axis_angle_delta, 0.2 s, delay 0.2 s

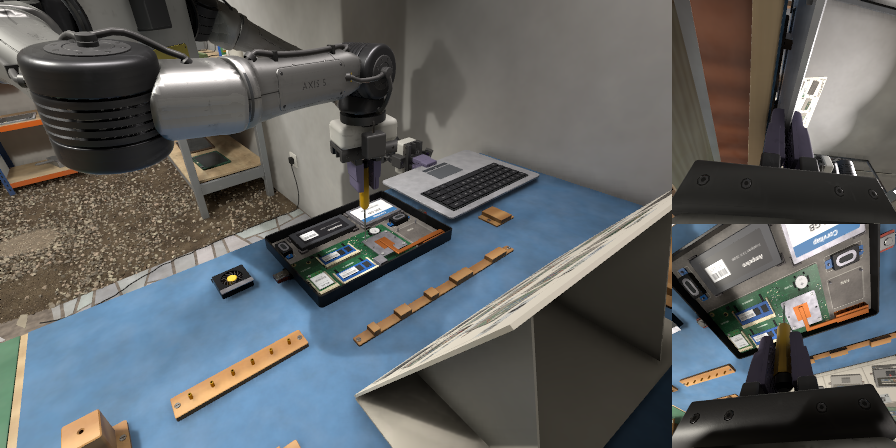R 544 -137 141, -1 0 -100, 80 60 0, 16. L 639 231 12, 75 -66 0, 0 0 100, 5. Base. Camera 659 -672 406, -26 80 -54, 96 26 -7

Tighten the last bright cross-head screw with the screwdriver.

right position: 0.0 0.0 -0.5; rotation: -0.01 -0.01 -1.00 56.9; gripper: 0.0
left position: 0.0 0.0 0.0; rotation: 0.14 -0.99 0.07 0.2; gripper: 0.0
base: 0.0 0.0 0.0
